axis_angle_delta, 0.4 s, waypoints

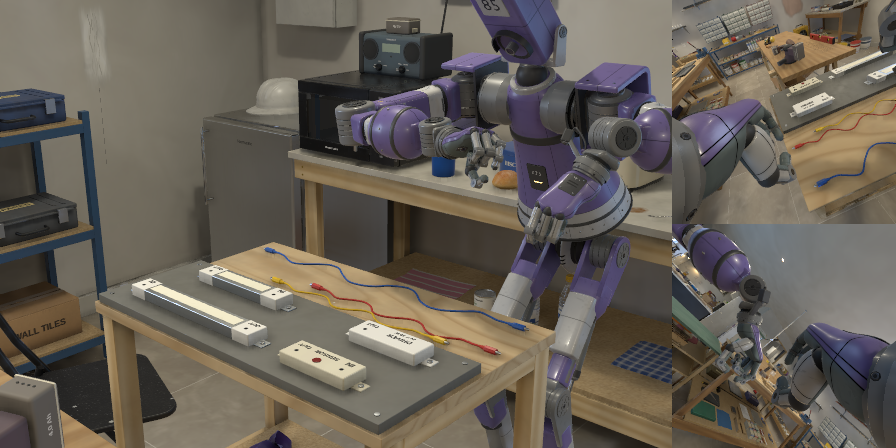R 506 199 284, 49 67 -56, 4 62 78, 12, tips 17 28 107, 18 66 107, 7 44 75, -10 40 67. L 515 319 188, 2 -29 -96, -100 -4 -1, 12, tips 17 -28 106, 18 -66 108, 6 -43 74, -10 -40 66. Base. Camera 1757 1114 689, -65 -69 -31, -72 69 -1

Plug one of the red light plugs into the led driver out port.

right position: 1.9 -0.4 -6.7; rotation: 0.10 0.87 -0.48 45.7; thumb: 0.0 0.0 0.0; index: 0.0 0.0 0.0; middle: 0.0 0.0 0.1; ring: 0.0 0.0 0.0
left position: 0.0 0.0 0.0; gripper: 1.2; thumb: 0.0 0.0 0.0; index: -0.1 0.0 -0.1; middle: 0.0 0.0 0.0; ring: 0.0 0.1 0.0
